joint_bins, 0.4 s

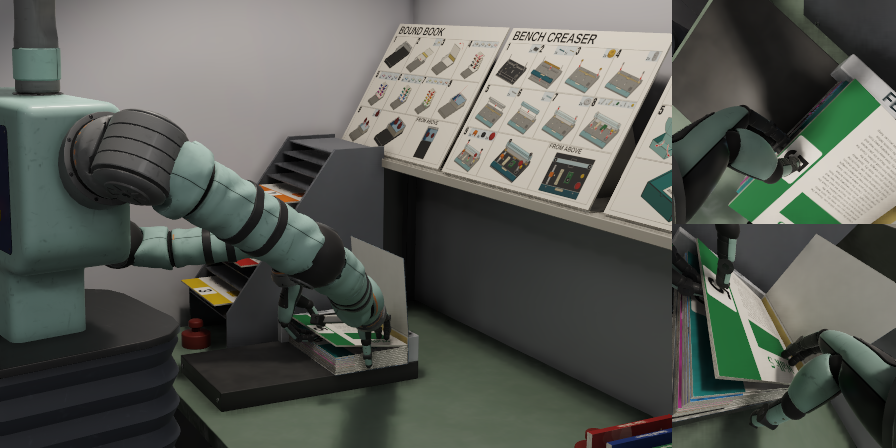R joints 58 16 -78 46 25 -13 57, 611 0 893, 28 19 -94, 78 52 34, 70, tips 13 -2 105, 18 81 105, 3 81 105. L joints 39 12 -30 70 54 -100 -126, 557 111 913, 77 -15 -62, 61 -12 78, 6, tips 12 -31 103, 17 -50 105, 5 -50 105. Torso joints 390. Base. Camera -561 -1433 1507, 59 78 -20, 80 -60 0

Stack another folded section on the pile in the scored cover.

128 128 128 128 128 128 128 220 128 128 128 128 128 128 128 128 128 105 139 122 173 142 99 154 30 128 128 128 128 127 128 128 128 128 128 128 128 128
